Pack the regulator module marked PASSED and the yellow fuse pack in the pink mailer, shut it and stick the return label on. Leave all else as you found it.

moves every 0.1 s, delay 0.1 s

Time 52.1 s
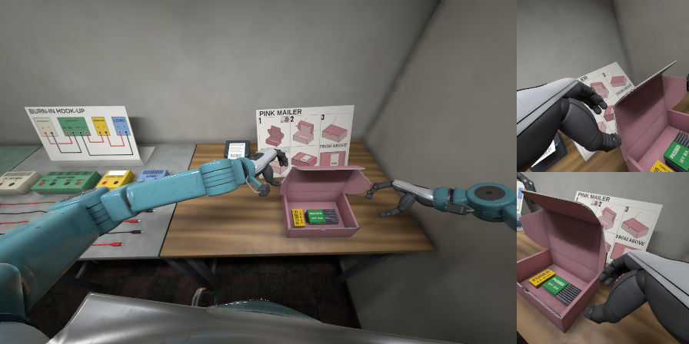C548 R596621328445583491477495597052t515513625i521580625m504580626e633556241 L516601340555583512469533411051t515487624i521420625m504420625e412584295 E506548

R497476545504483498500 L493516514486509503500e495474514
R484479538504484498500 L498516514487508503500e502478514
R479484527503487498500 L506515513490507502500
R478490515502491499500t500501500m500499500 L514513507494505502500
R478496504502495499500 L519507501498504501500
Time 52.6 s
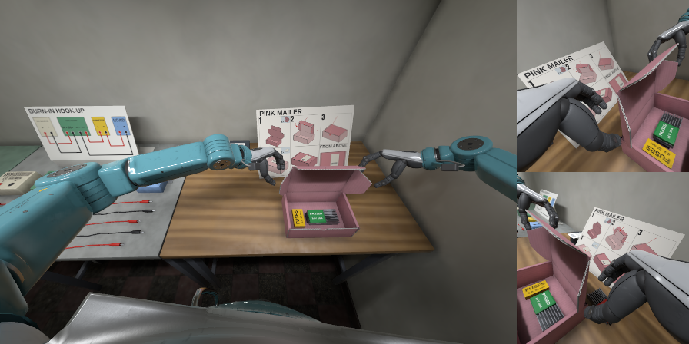C548 R591611346451585482451490587052t515513625i521580625m504580626e624560265 L515609346550585486455512412051t515487624i521420625m504420625e412572302 E506548

R477499497502497500500i500499500 L522502497501503501500t500499500m500501500
R477500495502497500500 L523500495502503500500
R477500496502496500500t500501500m500499500 L524500495502504500500i500501500
R477501496502496500500 L523500496502504500500t501498500
R481501496t501502500 L519500497
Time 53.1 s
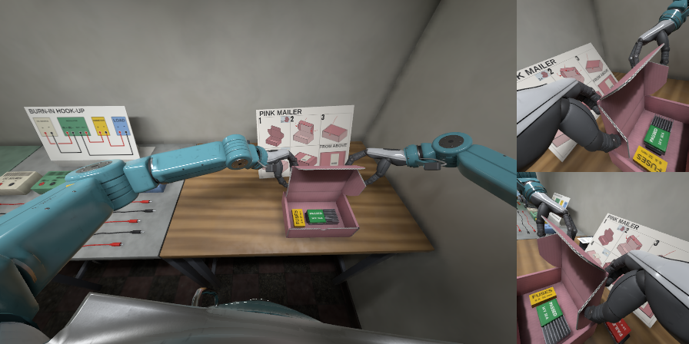C548 R579610345453586482445487582051t514513625i521579625m504579626e622560266 L527610344548586484448513415051t514487624i521421625m504421625e421573305 E506548

R489500497501499500500 L510500498501501500500t501498500
Lt501494500i500503500m500502500
Rt501503500 Lt501490499i500505499m500503499
Lt501489499i500506500
Rt502504500 Li500506500m500503500
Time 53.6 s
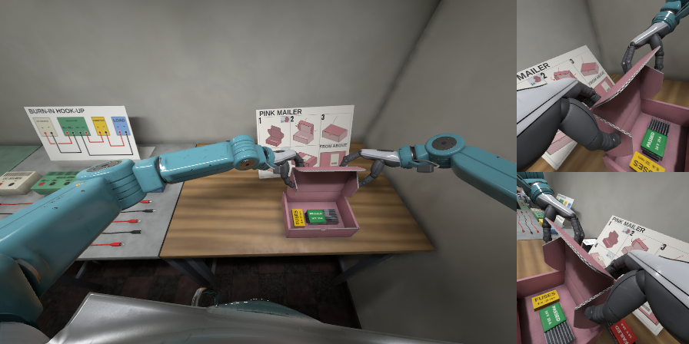C548 R576610344453587482444486581051t514513625i521579625m504579626e623561266 L530610344548586484447514416046t514484624i521422625m504423625e426573306 E506548

R500500500i501499501
Lt501497500m500502500
Rt502504499i500498500
R500501498501500501500 L501501498501500500500t501498500i500503500
R500503490507499504500 L500503491507501497500t501499500i500502500
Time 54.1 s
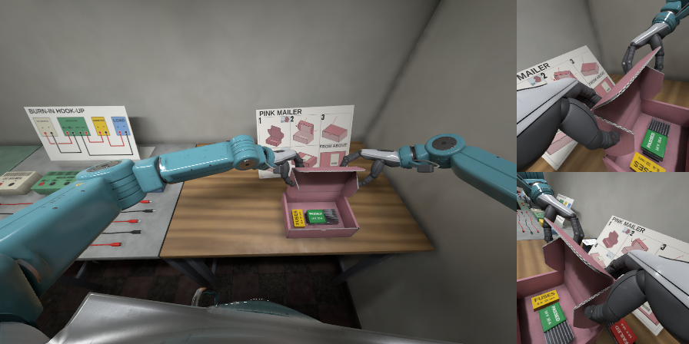C548 R576610344453586482444486581050t515514624i521579626m504579626e623561266 L530610344548586484447514416042t514482624i521424625m504426625e425573306 E506548

R501505482513498507500i500498500 L500506482513503493500i500501500
R502508477515497509500 L500509478516504491500t500499500m500499501
R502510478516497509500 L500510478516504491500
R502512480515496509500 L499512480516504491500t499500500
R501513481515494509500t500503500 L499514480515505491500
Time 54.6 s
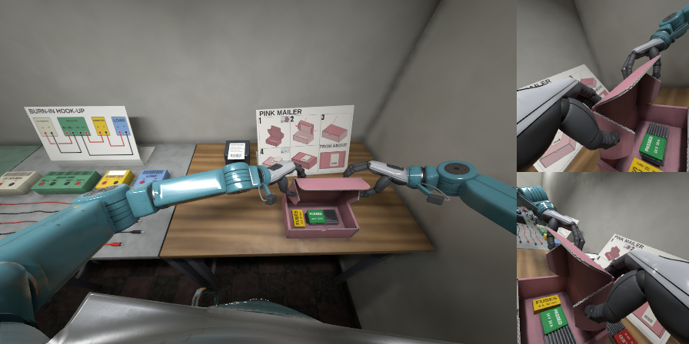C548 R576613336442582500444460573049t516515624i521579626m504579626e627566254 L531613335558582501446540426043t515482624i521424625m504425625e420584298 E506548

R501515482515493510500e493525486 L499516481515507491500i500501500
R501516483514492510500e488530490 L499517483515508491500t501500500
R502518485513491509500i500497499e484530496 L499519484514509491500
R502518487512491507500t500499501i501500499m500503500e483527501 L498519486513509492500i500501500
R504515488508494504500t500498501e487520499 L495517488t500499500i500501500
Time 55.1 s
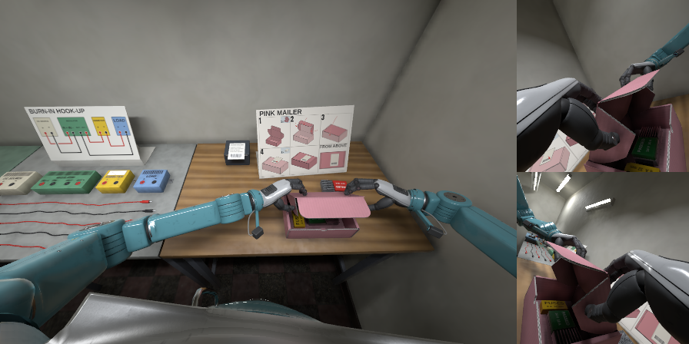C548 R577621327428569510444435551048t516516624i521579625m504579626e623579247 L531621327571569513446565447044t514483624i521423626m504425626e416597284 E506548

R508513489t500498501i500502500e492513496 L492514489t500501500i500499500m500499500
R511514489t500496500i500504500m500503500e494510495 L489514488t500502500i500499500m500498500
R512514489t500495500i499504500e495509495 L488515488500500500500t500503500i500498500m500497500
R508509493t500496500 L492510493t500503500i500499500m500497500
Rt500498500 L497504498t500506500i500496500m500493500
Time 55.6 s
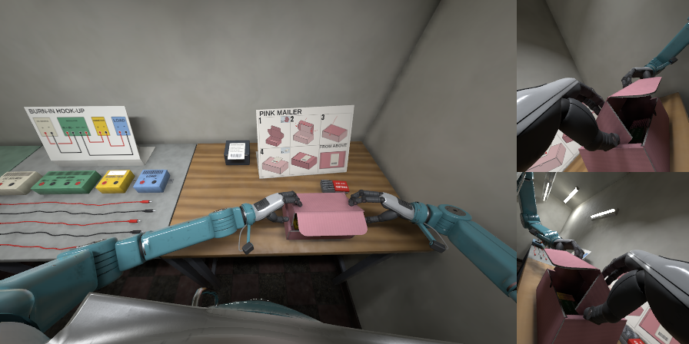C548 R581628322426567511444431546058t515511625i521584625m504583626e618586246 L526628321573567514446569451050t514485624i521419626m504422626e413602275 E506548

Lt501505500m500493499
Li500498499m500496499
Ri500499501 Lm500499500
Rt500499500i500500501m500501500
R503493502499501500500t500495500i500504501m500505500 Lt501500500i500501500
R507481504497501500500i500505500e504496497
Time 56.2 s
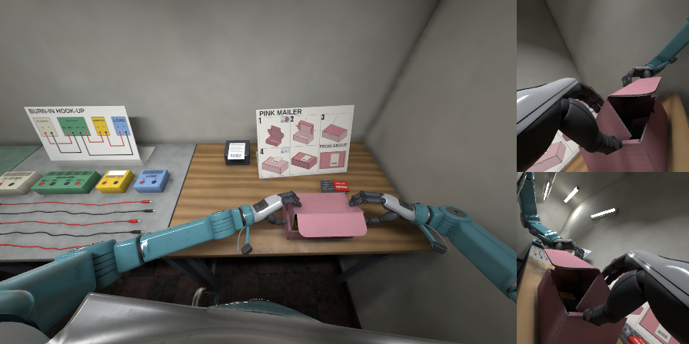C548 R581628322426567511444431546060t515510625i521585626m504584625e618587245 L526628321573567514446569451059t514490624i521415625m504416625e413602274 E506548

R507473502493503500500e507493490
R502472497488506499500i500501500e512489481
R498474494484508499500i500499500
R496475493483509499500 Li500502501
R496475494483509499500
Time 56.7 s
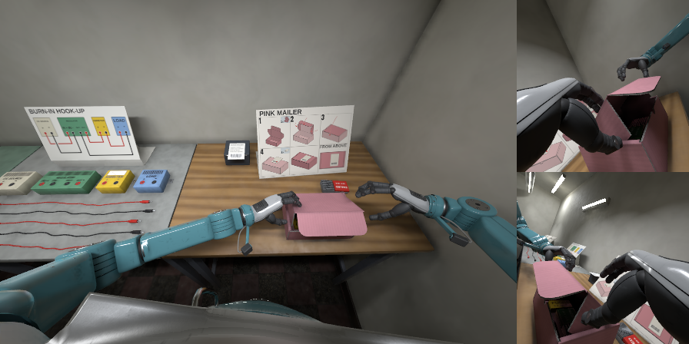C548 R583616321428569506447441561069t515505625i521589626m504588625e623582239 L526628321573567514446569451059t515490624i521415625m504416625e413602274 E506548

R494477494482509499500
R486483495482508500500 Li501502500
R474492498483508500500
R465500501483508499500 Li501503500
R460504502482509499500
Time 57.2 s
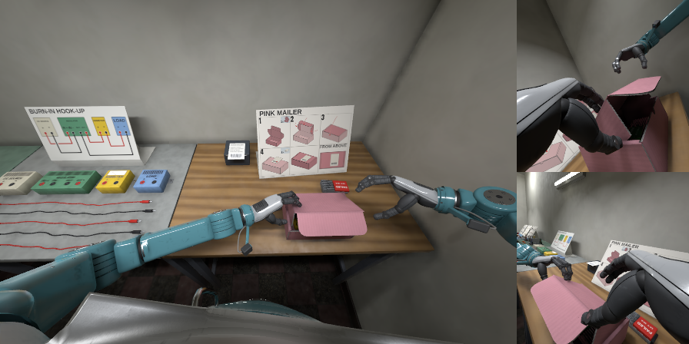C548 R577607318430571494458465584069t515505625i521589626m504588625e631569233 L526628321573567514446569451059t515490624i521415626m504416625e413602274 E506548

R458505502483509499500
R457505502483509499500 Li500503499
R457508501483509499500
R457512500483509499500 Lt500501500
R461515498485508499500 L496495503t500505500i500498500m500496500
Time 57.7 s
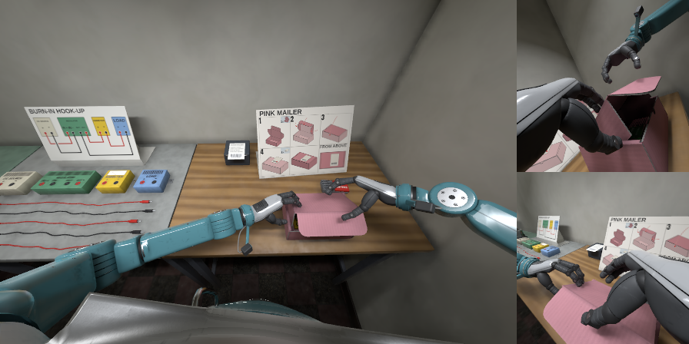C548 R555610318430569483471495596069t515505625i521589626m504588625e630568241 L526628321573567514446569451059t515490624i522416625m504416625e413602274 E506548

R469517497488506499500t500498500i500501500 L489486508500501501500i500497500
R481515497496504500500t500500499m500499500 L488487517497501504500i500496501
R492510497505501500500t500507500i500496500m500497500e500502498 L492496527492502508500
R499507496510500500500t500499500i500501500m500499500 L497505532488502511500
R502506497512500500500t500504501i500498500m500498500 L499508532487502513500
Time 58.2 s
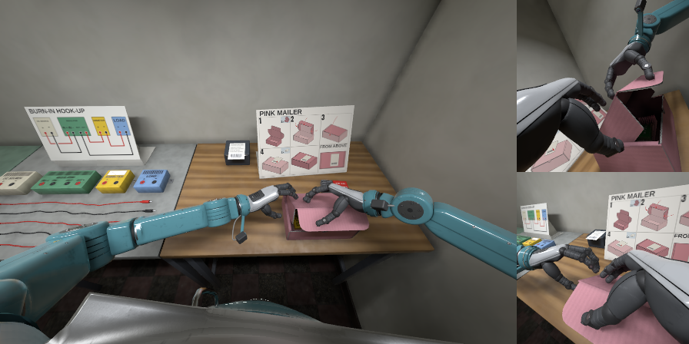C548 R541616317429567480480507598068t515505624i521589626m504589625e626573247 L522625327569571509442563449067t515494624i522412626m504412625e409593285 E506548

R501506498512500500500t500503500 L502510528488502513500
R500505498513499500500 L504510524488503513500
R500505499513499501500 L505511521488503513500
R501505500512499501500t499505500i500496500m500496500 L505511520488502514500
R500505500512499502500t499506500i500495500m500495500 L505512520488502514500
